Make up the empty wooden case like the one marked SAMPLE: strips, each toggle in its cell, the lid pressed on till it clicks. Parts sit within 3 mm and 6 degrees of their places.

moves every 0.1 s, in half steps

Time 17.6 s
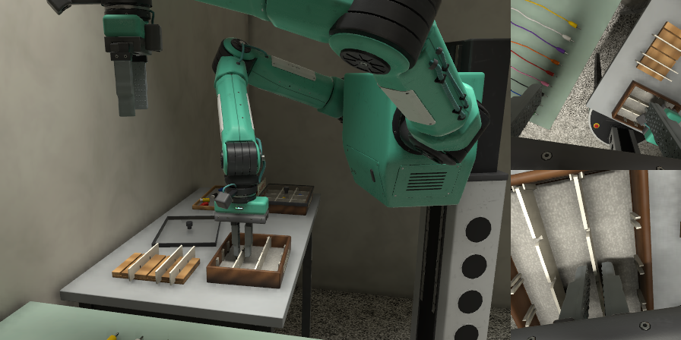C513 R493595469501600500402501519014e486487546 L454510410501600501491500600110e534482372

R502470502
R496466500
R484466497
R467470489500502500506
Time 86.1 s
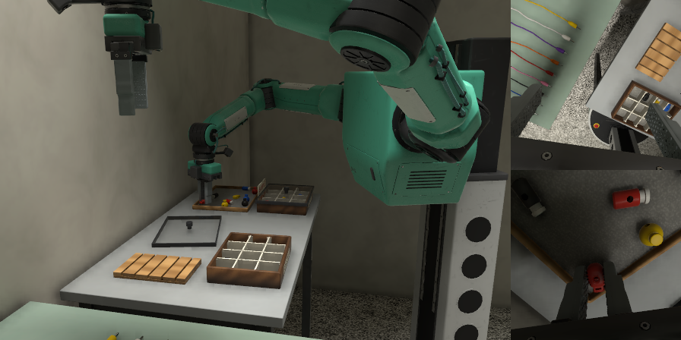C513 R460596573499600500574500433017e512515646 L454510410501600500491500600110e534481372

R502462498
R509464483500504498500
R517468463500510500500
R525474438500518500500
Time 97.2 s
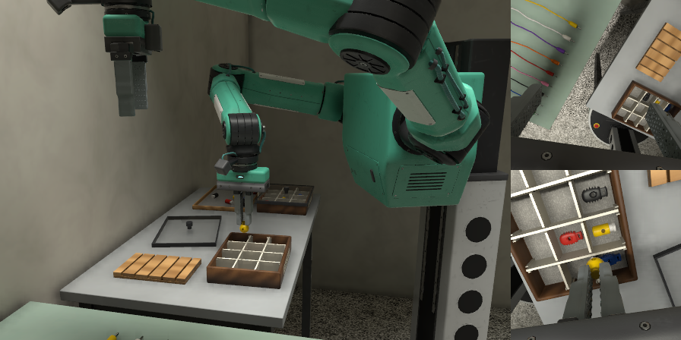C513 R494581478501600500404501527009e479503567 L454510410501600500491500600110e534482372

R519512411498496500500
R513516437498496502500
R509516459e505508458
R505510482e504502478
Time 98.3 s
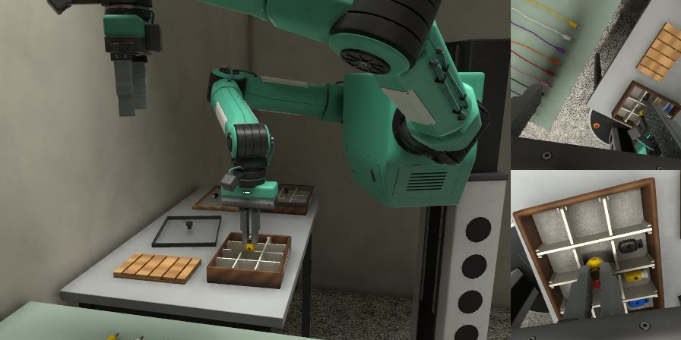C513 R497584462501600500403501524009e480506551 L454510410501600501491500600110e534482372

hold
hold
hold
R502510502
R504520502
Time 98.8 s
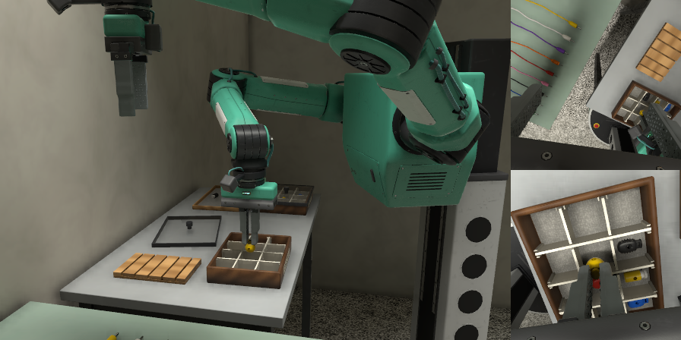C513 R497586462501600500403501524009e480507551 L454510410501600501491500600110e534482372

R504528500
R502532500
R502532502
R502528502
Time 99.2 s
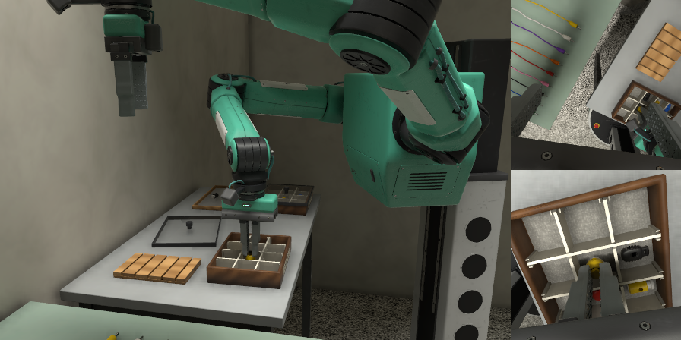C513 R497592462501600500403501524009e480510550 L454510410501600501491500600110e534482372

R502518502
R502510500
hold
R502502502500500500510
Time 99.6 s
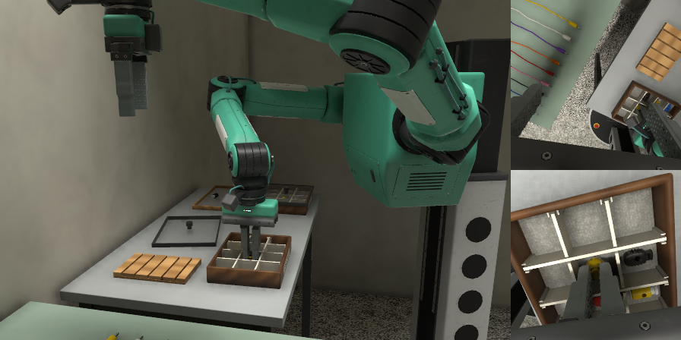C513 R497594462501600500403501524009e480512550 L454510410501600501491500600110e534482372

R500500502500500500505
hold
hold
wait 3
R502492502
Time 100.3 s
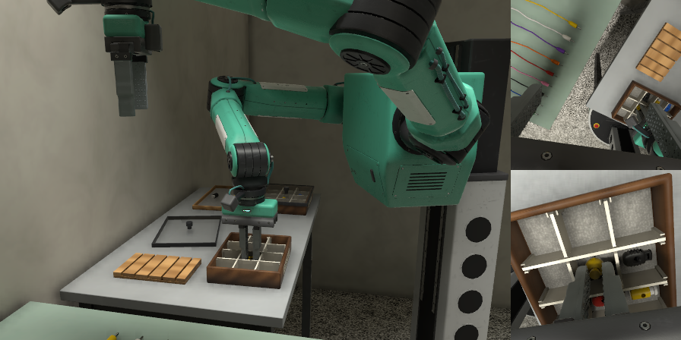C513 R497594462501600500403501524014e480512550 L454510410501600501491500600110e534482372

R502484502
R502478502
R502474504
R500474524
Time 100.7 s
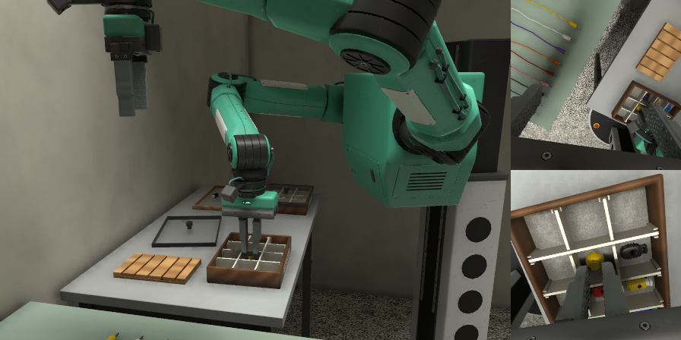C513 R497589463501600500403501524014e480510550 L454510410501600501491500600110e534482372

R496478550500502500515
R494484580500506500500
R492488604500508500500
R489490622500508500500e499482620
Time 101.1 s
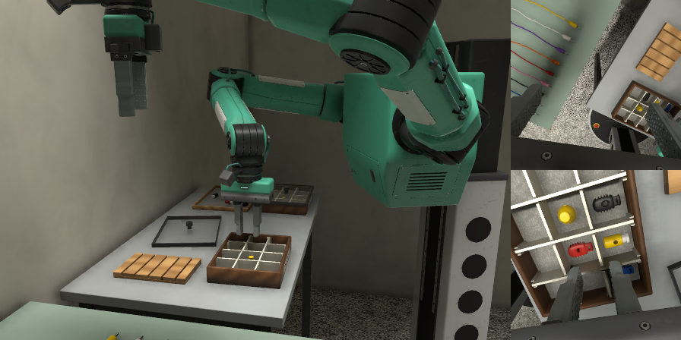C513 R495586481500600500404500528029e479506566 L454510410501600501491499600110e534482372

R488492629500508500500e509478625
R490494634500508500500
R490498634500508498500
R488498635502508498500
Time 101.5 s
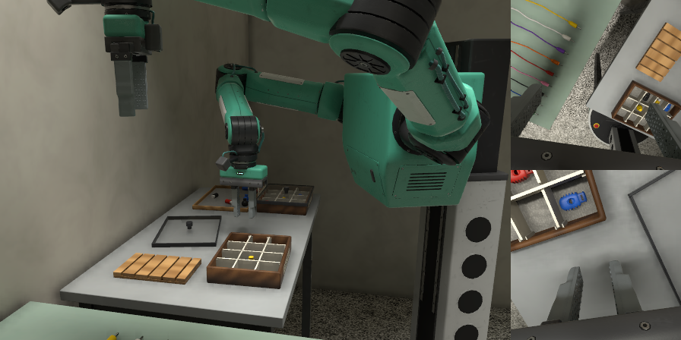C513 R492585508501600499406501534029e482503594 L454510410501600501491500600110e534482372

R488498635502508500500
R490500634502508500500e557498629
R490500634502508500500e569500629
R488502633502508500500e579506626
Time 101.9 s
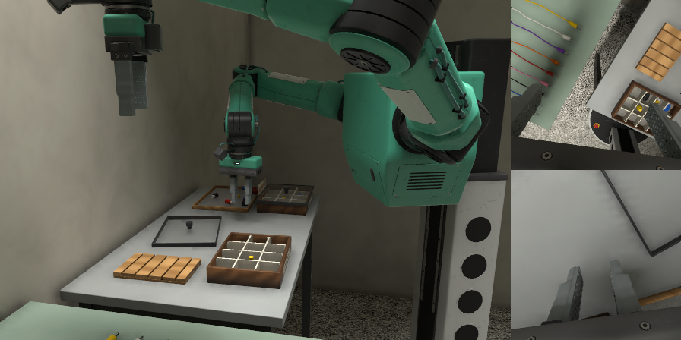C513 R490584537500600499408500540029e494503622 L454510410501600501491500600110e534482372

R488504633500508498500e591514623
R488504633500508500500e598520610
R490506634502508500500e605522602
R490508632502508500500e608526590
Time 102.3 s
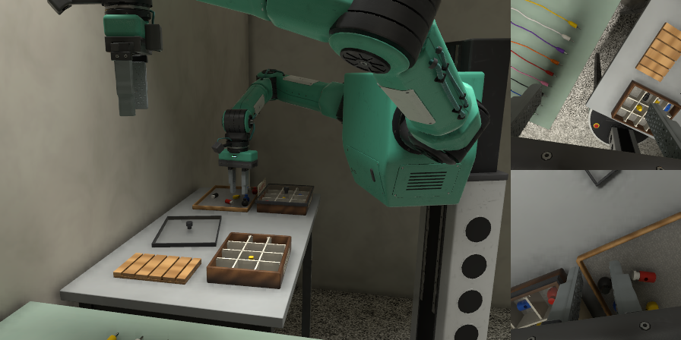C513 R487586564501600499411501545029e515507647 L454510410501600500491500600110e534482372

R488510629502508500500e607528576
R489512620502508500500
R492514602502506500500
R494516574502504500500
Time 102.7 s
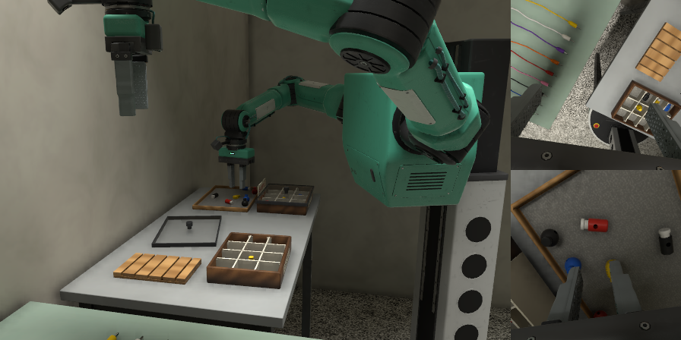C513 R485588588500600499413501549029e536513661 L454510410501600500491500600110e534482372

R496516548
R498512524502502500500
hold
hold
hold
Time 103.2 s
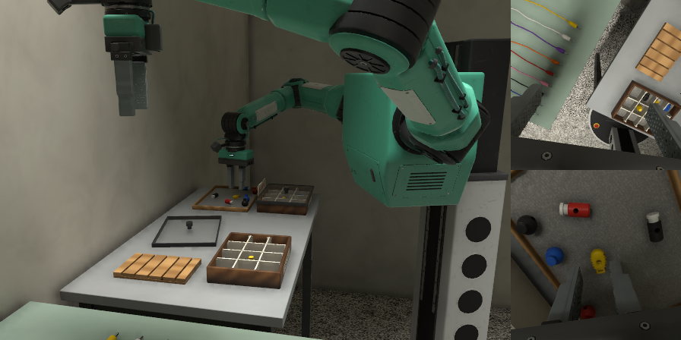C513 R484590592500600500414500550029e541515663 L454510410501600500491500600110e534482372

hold
hold
R500498496
hold
R502500498
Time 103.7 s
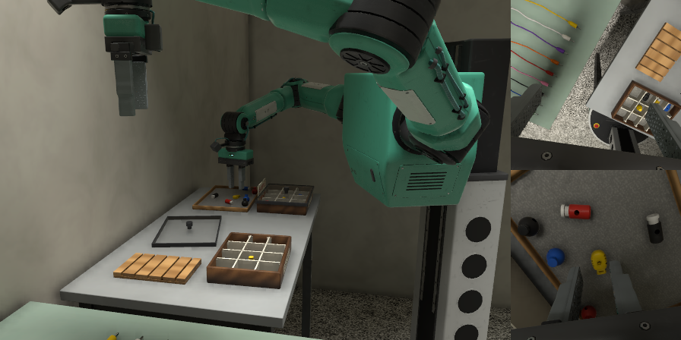C513 R484590592500600500414500550029e540515663 L454510410501600500491500600110e534482372

hold
hold
R500514504
R498526506500498502500
R500534506
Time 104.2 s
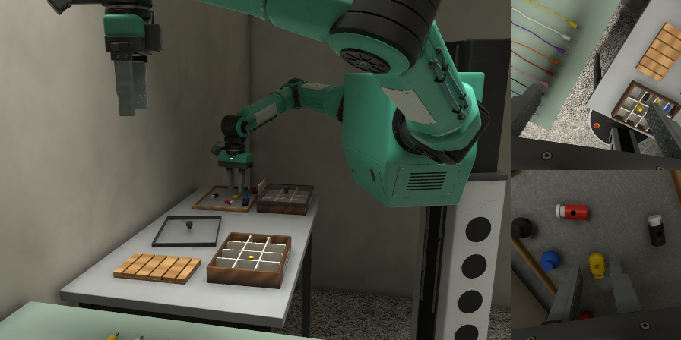C513 R484594593500600500413500550029e540516663 L454510410501600500491500600110e534482372

R502534502
R502526500
R500516500
hold
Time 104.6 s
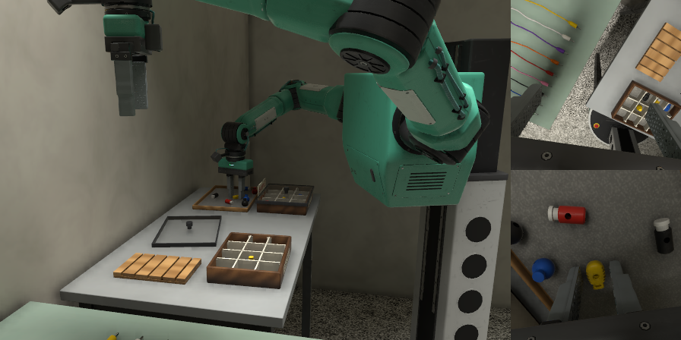C513 R483598593500600500413500550029e539517663 L454510410501600500491500600110e534482372

R502502500500500500471
hold
hold
hold
R502496498
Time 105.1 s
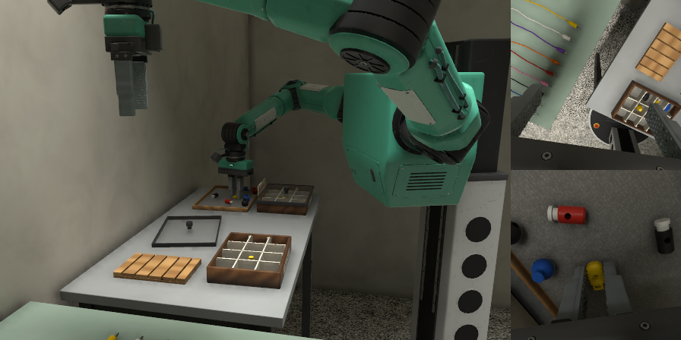C513 R484599593500600500413500550017e539517662 L454510410501600500491500600110e534482372

R502482498
R502466500e508490503
R502452500e512486505
R502446496e508486503
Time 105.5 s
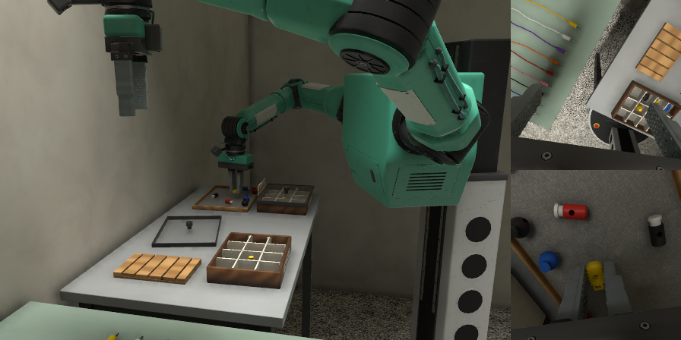C513 R484592593500600500413500550017e541516663 L454510410501600500491500600110e534482372

R503452480500492500500
R507462458500484498500
R512468425500472498500
R516474397500462500500
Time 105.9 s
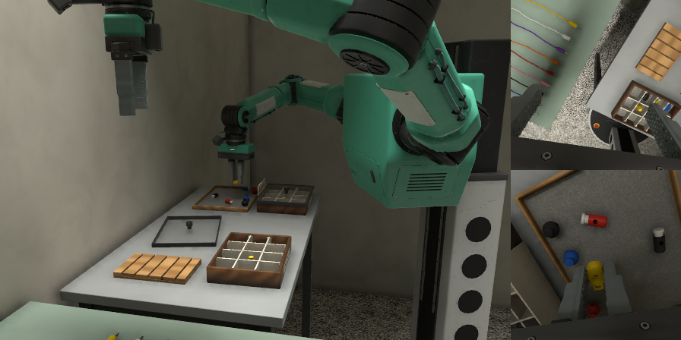C513 R485583584500600500408500539017e535512660 L454510410501600500491500600110e534482372

R519480377500454500500e400462442
R522484369498452500500e393458426
R522488365498450500500e390464412
R522490365498450500500e393470398
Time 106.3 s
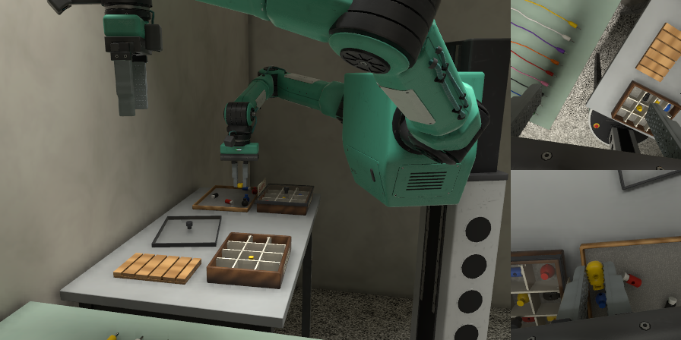C513 R489580557500600500400500506017e513504645 L454510410501600500491500600110e534482372

R522492365498450500500e398474386
R522496365498450500500e407480377
R522498365498450500500e416490367
R522500363498450500500e426492364
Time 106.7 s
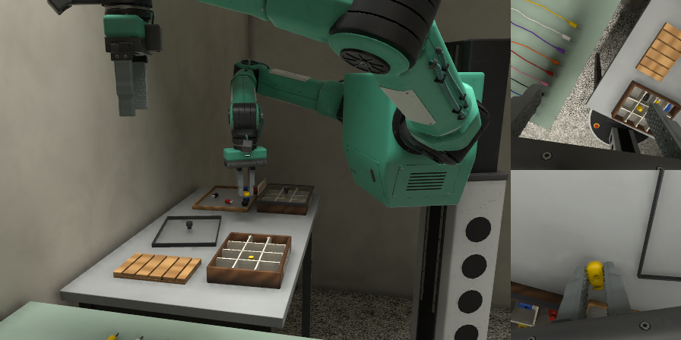C513 R494579529500600500405501469017e493499618 L454510410501600500491500600110e534482372

R522500365498450502500
R522502365498448502500
R520504365498448500500
R520506365498450500500e472512362
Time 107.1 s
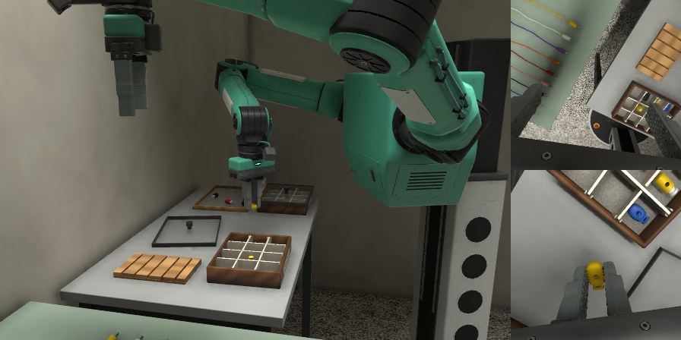C513 R498579501500600500423500436017e481500588 L454510410501600500491500600110e534482372

R520508365498450500500e485510358
R522510365500450502500
R522512365498450502500
R520516369498450500500
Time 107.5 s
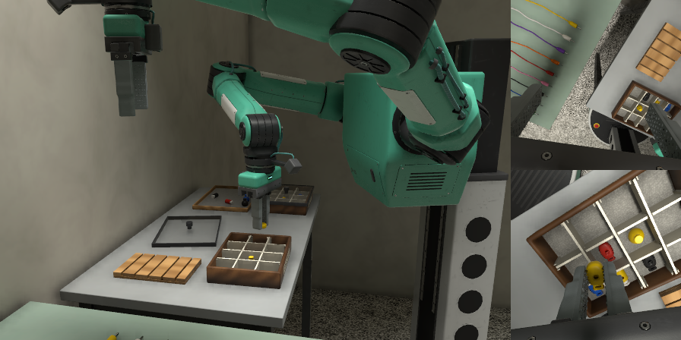C513 R503581472500600500451500413017e480503559 L454510410501600500491500600110e534482372

R517522383498456500500
R513526401498462502500
R509528428498472502500
R505526456498484500500
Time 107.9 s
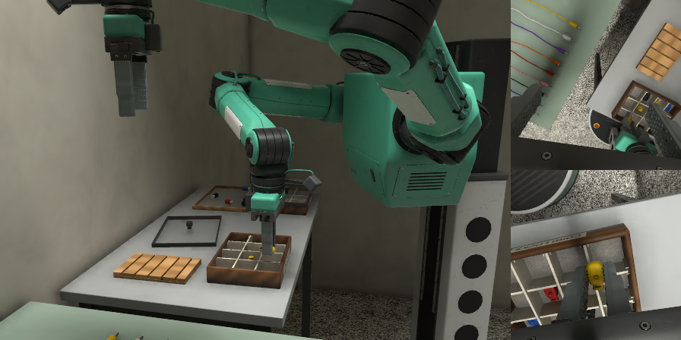C513 R507586451500600501477501403017e483510538 L454510410501600501491500600110e534482372

R501518482498494500500
hold
hold
hold
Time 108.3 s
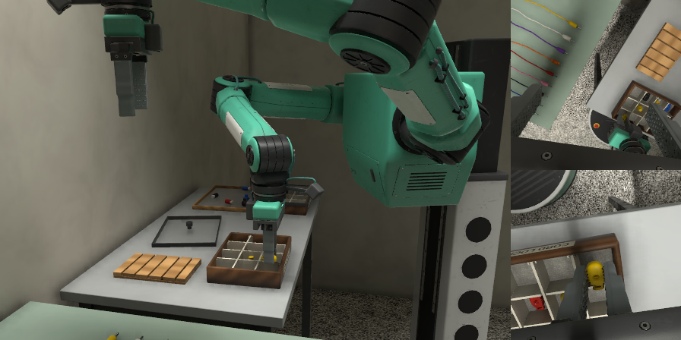C513 R507588448501600500480500402017e484511536 L454510410501600501491500600110e534482372

hold
hold
R498500504
hold
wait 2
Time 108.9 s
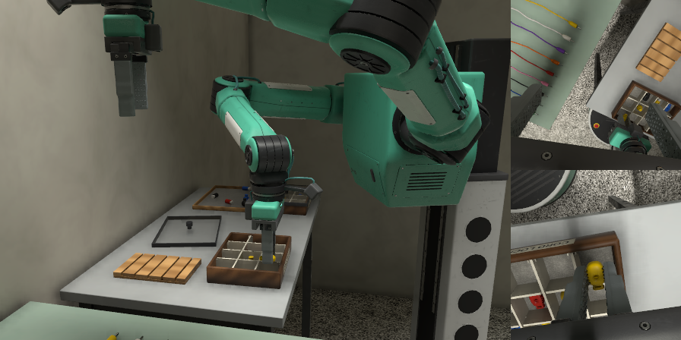C513 R506588448501600500480500402017e484511536 L454510410501600501491500600110e534482372

R502508502
R502518502
R502530502
R502534502
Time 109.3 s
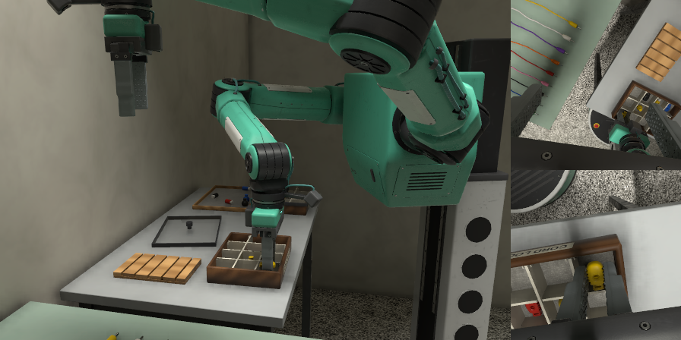C513 R506593449501600500480500402017e484513536 L454510410501600501491500600110e534482372

R502532502
R500526502
R502518502
R502512502
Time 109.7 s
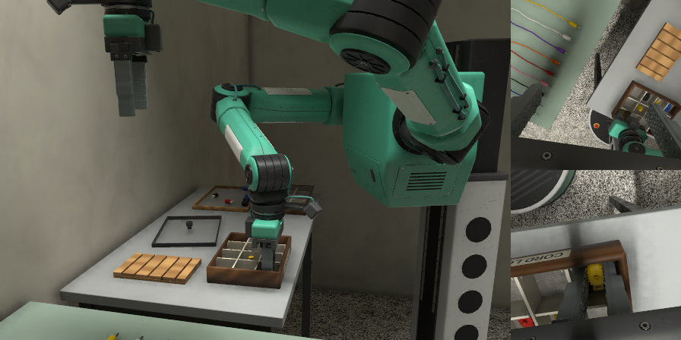C513 R506598449501600500480500402017e484517535 L454510410501600501491500600110e534482372

hold
R502500502500500500510
R502500502500500500504
hold
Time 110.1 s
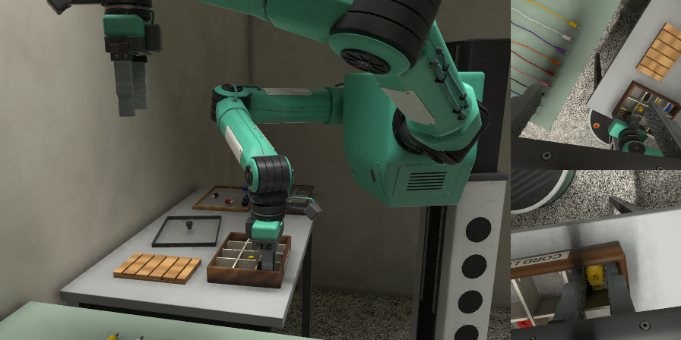C513 R506598449501600500480500402021e484517535 L454510410501600501491500600110e534482372

hold
R500498502
R502486502
R502470500
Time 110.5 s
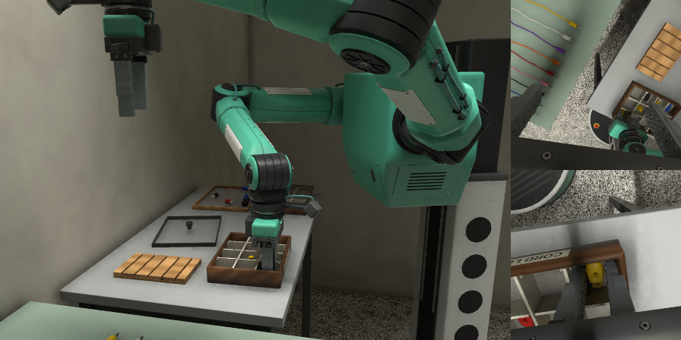C513 R506596449501600500480500402021e484517535 L454510410501600501491500600110e534482372

R502458500
R502454506
R498462524500498500500
R497474546500496500500
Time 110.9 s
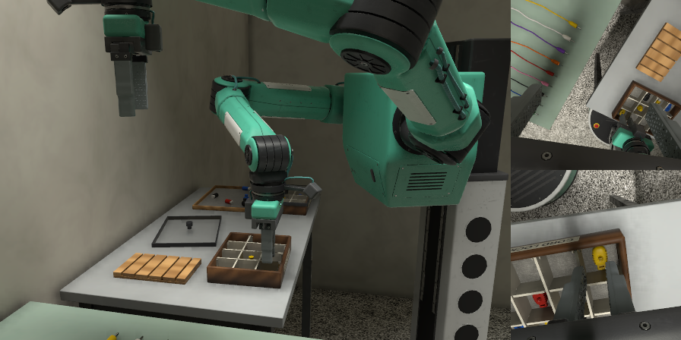C513 R506588452500600500481500402021e483512538 L454510410501600501491499600110e534482372

R492484574500494500500e483478567
R489486597500494500500e481476589
R487490615500494500500e482480609
R489492624500492500500e487484619
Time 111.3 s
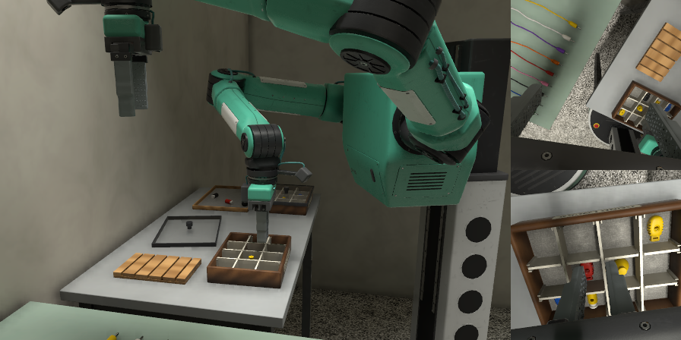C513 R503585472500600499486499401021e479507556 L454510410501600501491499600110e534482372

R488494627500492498500e495488624
R486496629502492498500
R486498629502492500500
R486500629502492500500
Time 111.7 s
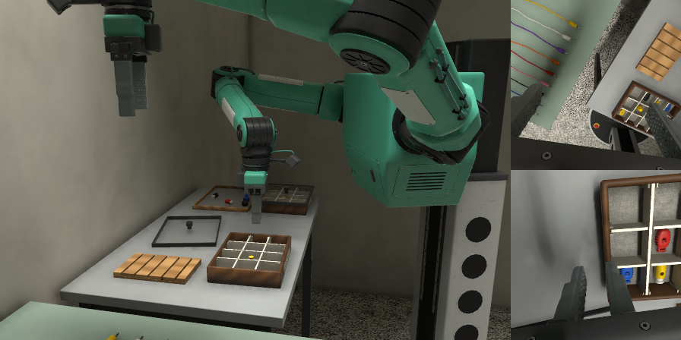C513 R500585499500600499492499400021e480505583 L454510410501600501491500600110e534482372

R486500629502492500500
R486502629502492500500e540498635
R486502629500492498500e554496634
R486502629500492498500e566498633
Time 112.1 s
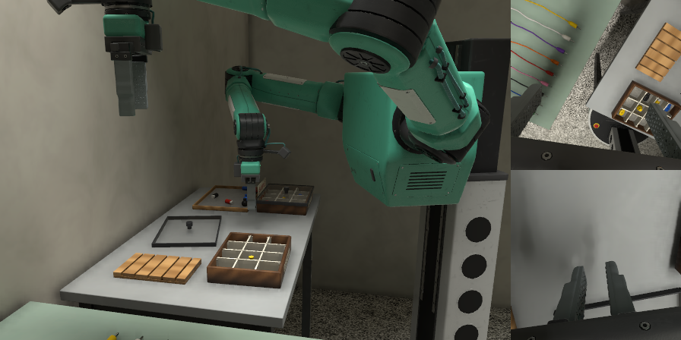C513 R497585526501600499498499400021e488504612 L454510410501600501491500600110e534481372

R486504629502492500500
R486506627502492500500
R486508627502494500500
R487510625502494500500e600518606
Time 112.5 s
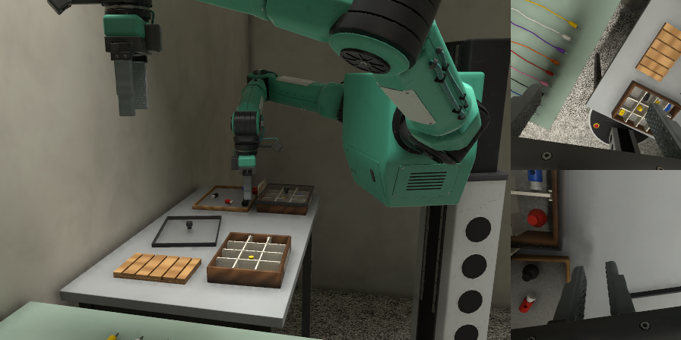C513 R494586553501600499503499400021e506507639 L454510410501600500491500600110e534482372

R490512612502494500500e592516583
R491514594502494500500
R493516570502494502500
R495518546
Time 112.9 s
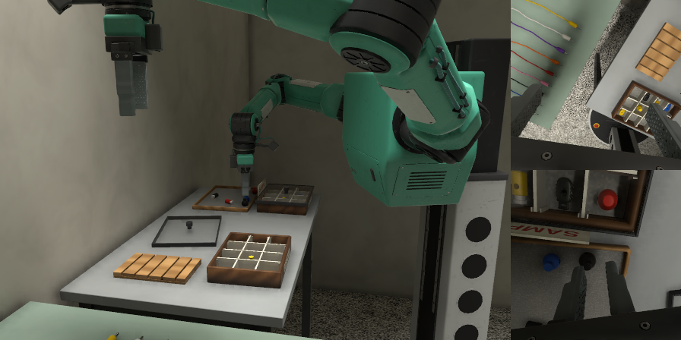C513 R492589571500600499507499400021e524511654 L454510410501600500491500600110e534481372

R498512522
hold
R502500500
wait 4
R502500498
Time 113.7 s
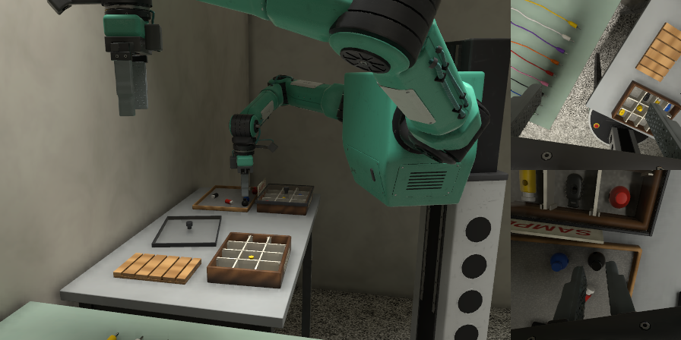C513 R491590572500600500507500400021e526512656 L454510410501600500491500600110e534481372

hold
hold
hold
R502512500
R502522500
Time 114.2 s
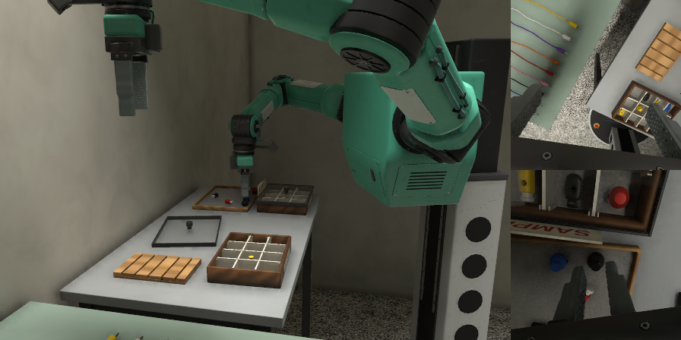C513 R492591572500600500507500400021e526513655 L454510410501600500491500600110e534481372

R500522500
R500516500
R502510500
R502504500500500500479
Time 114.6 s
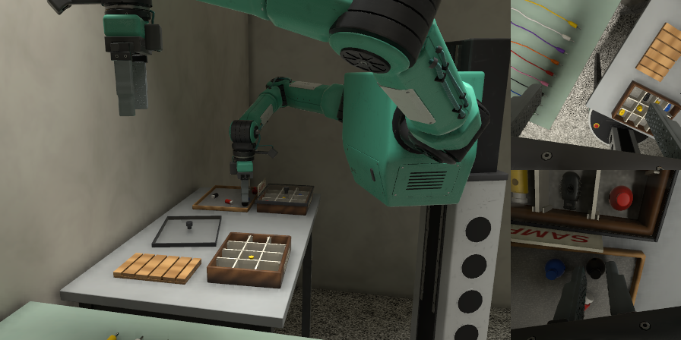C513 R491595572500600500507500400021e525514655 L454510410501600500491500600110e534481372

hold
hold
hold
R502498500
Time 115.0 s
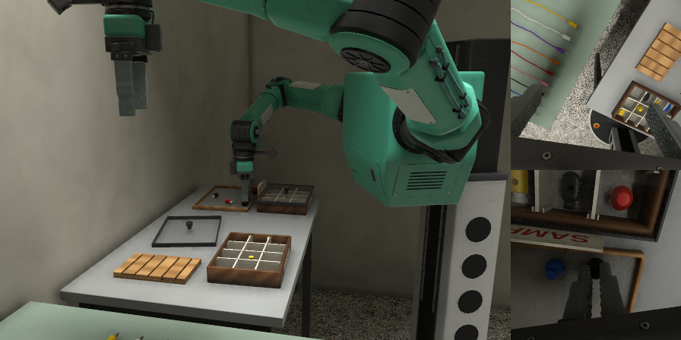C513 R491594572500600500507500400009e525514655 L454510410501600500491500600110e534481372

R502484500
R502466500
R502452500
R502446496500498500500e506476500
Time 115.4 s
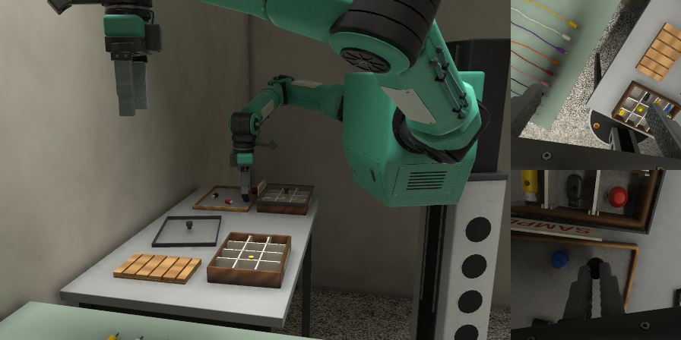C513 R491587572500600500507500400009e527512656 L454510410501600500491500600110e534482372

R503448482500492500500
R505454462500484500500
R507462428500470500500
R512470399500456500500e410462423
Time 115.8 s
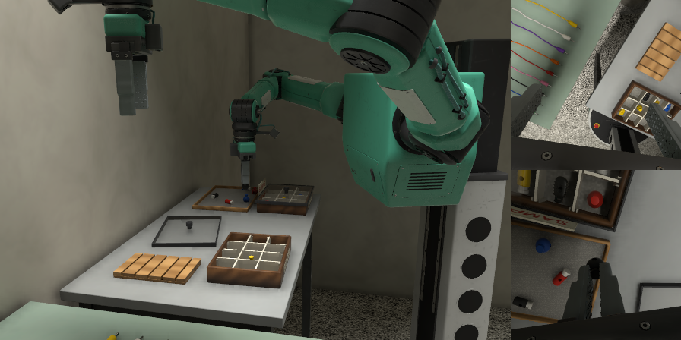C513 R493578561500600500524500403009e520507651 L454510410501600500491500600110e534482372

R515478377500448500500e393462398
R516484367500444500500e393466382
R518492365498442500500e401476372
R516496365498442500500e412484367
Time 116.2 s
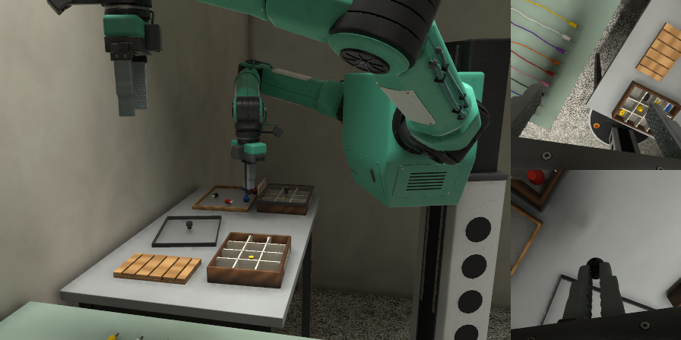C513 R496575533500600501561500421009e498499627 L454510410501600500491500600110e534482372

R516500365498442500500e422494360
R516506363498442500500e434498357
R516512363498440500500
R516518367498442500500
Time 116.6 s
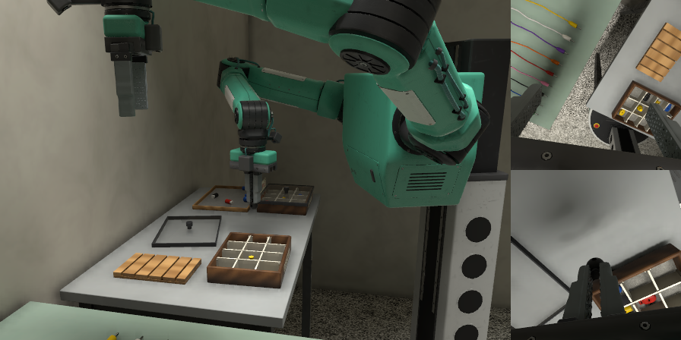C513 R499576505500600501589500454009e484498597 L454510410501600500491500600110e534482372

R513524381498448500500
R511530401498456500500e482522392
R507534432498470502500e490522425
R505534460498484502500
